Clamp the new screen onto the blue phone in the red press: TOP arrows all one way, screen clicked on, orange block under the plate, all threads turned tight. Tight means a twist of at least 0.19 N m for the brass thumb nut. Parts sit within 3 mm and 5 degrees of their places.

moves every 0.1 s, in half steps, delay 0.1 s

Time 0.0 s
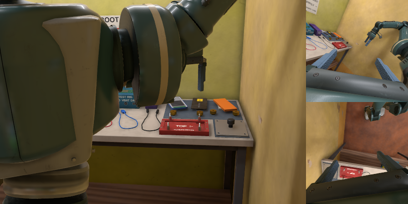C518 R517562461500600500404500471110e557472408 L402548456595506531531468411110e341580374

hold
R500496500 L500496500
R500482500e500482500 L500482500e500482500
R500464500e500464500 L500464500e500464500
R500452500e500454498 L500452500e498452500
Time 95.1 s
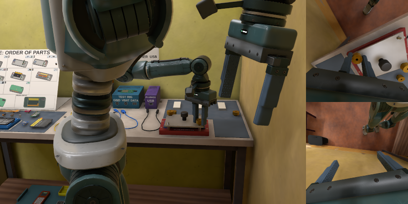C518 R533539367483599498478498598110e492450325 L539610514500600499440501580027e470562543

L500502500500624500500
L500502500500622500500
L500502500500622500500
L500502500500624500500
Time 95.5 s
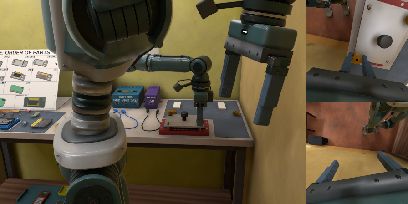C518 R533539367483599498478498598110e492450325 L539610514500600499525501597027e473554551

L500502500500624500500
L500502500500624500500
L500502500500624500500
L500502500500624500500
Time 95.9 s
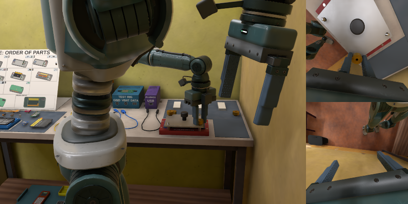C518 R533539367483599498478498598110e492450325 L539610514500600499591500541027e476548556

L500502500500624500500
L500502500500624500500
L500502500500624500500
L500502500500624500500
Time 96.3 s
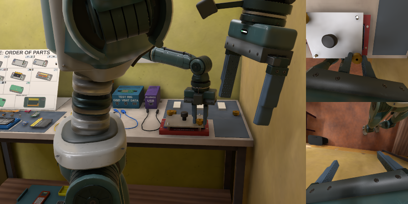C518 R533539367483599498478498598110e492450325 L539610514500600499589499455027e479543559

L500502500500624500500
L500502500500616500500
L500502500500576500500
hold
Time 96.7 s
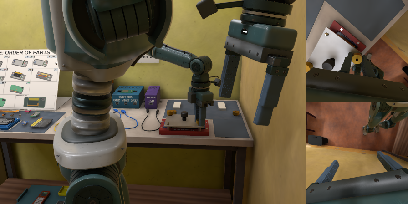C518 R533539367483599498478498598110e492450325 L539610514500600498522498402027e482539560

hold
L500502500500500500500
hold
L500502500500490500510
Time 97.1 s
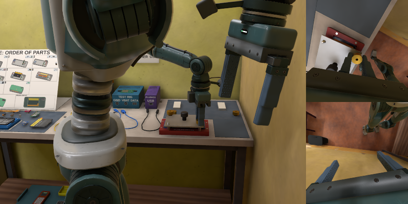C518 R533539367483599498478498598110e492450325 L539610514500600498509498400027e482538561

L500502500500450500506
L502500500500404500500
L502498500500380500500
L500498500500376500500
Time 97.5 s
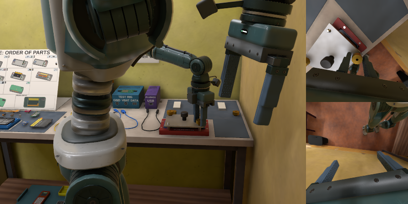C518 R533539367483599498478498598110e492450325 L539610514500600498552499414033e481540560

L500498500500376500500
L502500500500376500500
L502500500502376500500
L500500500502376500500
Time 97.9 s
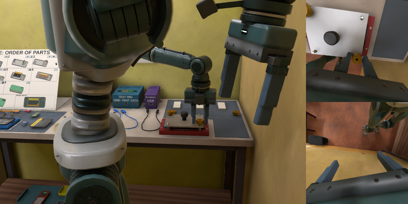C518 R533539367483599498478498598110e492450325 L539610514500600498599500487033e478544558

L500500500500376500500
L500500500500376500500
L500500500500376500500
L498500500500378500500
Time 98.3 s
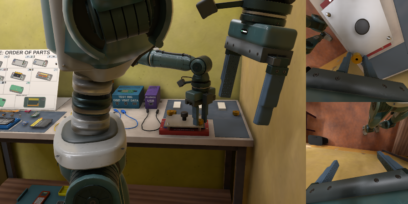C518 R533539367483599498478498598110e492450325 L539610514500600499572501570033e476549555

L500500500500378500500
L500500500500376500500
L500502500500376500500
L500502498500376500500
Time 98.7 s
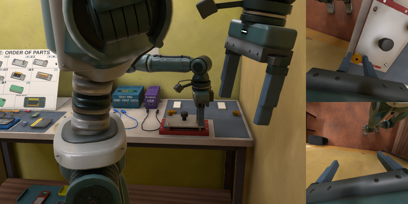C518 R533539367483599498478498598110e492450325 L539610514500600499480501598033e472557548

L500500500500376500500
L500500500500376500500
L500500500500376500500
L500500498500376500500
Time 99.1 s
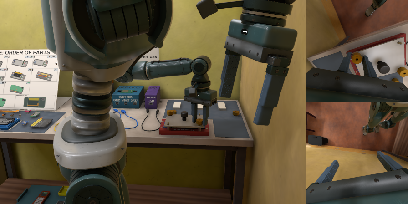C518 R533539367483599498478498598110e492450325 L539610515500600498417501555033e470563541

L500500500500376500500
L502500500502378500500
L500500500502376500500
L500500500500392500490
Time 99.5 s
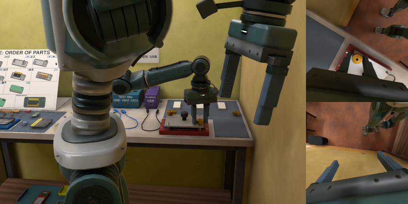C518 R533539367483599498478498598110e492450325 L539610515501600499409500459033e467573525

L500500500500474500500
L502500500500566500500e503482547
L500500500502616500500
L500500500502624500500
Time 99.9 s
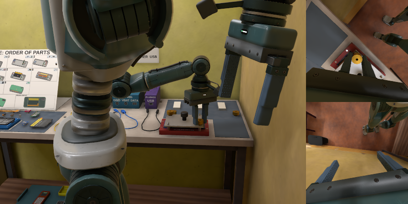C518 R533539367483599498478498598110e492450325 L539610515500600498405500470027e467573525

L500500500500624500500
L500500500500626500500
L500500500500624500500
L500500500500624500500
